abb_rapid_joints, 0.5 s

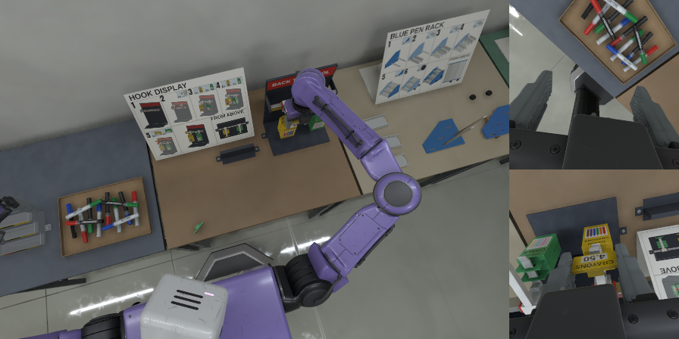R joints 139 57 42 89 -35 -102 -127, 531 -383 1082, 3 0 -100, 0 100 0, 49. L joints 171 78 36 103 -12 -146 115, 403 439 1181, 0 0 -100, 57 -82 0, 94. Torso joints 766. Base. Camera 154 -134 1919, 29 -8 -95, -27 -96 0
T_ROB_R: MoveAbsJ [138.8,56.8,42.0,89.4,-34.5,-102.1,-127.0], vmax, fine, tool0;
T_ROB_R: g_MoveTo 49.0;
T_ROB_L: MoveAbsJ [170.7,77.8,35.8,103.0,-12.5,-146.0,115.1], vmax, fine, tool0;
T_ROB_L: g_MoveTo 94.0;
Set_torso [766.2];
Set_base [0.0,0.0,0.0];

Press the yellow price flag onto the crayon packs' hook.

T_ROB_R: MoveAbsJ [137.7,57.1,41.8,89.8,-35.9,-100.4,-127.6], vmax, fine, tool0;
T_ROB_R: g_MoveTo 39.3;
T_ROB_L: MoveAbsJ [170.3,77.5,36.0,102.8,-12.7,-145.7,114.9], vmax, fine, tool0;
Set_base [0.1,0.0,0.0];
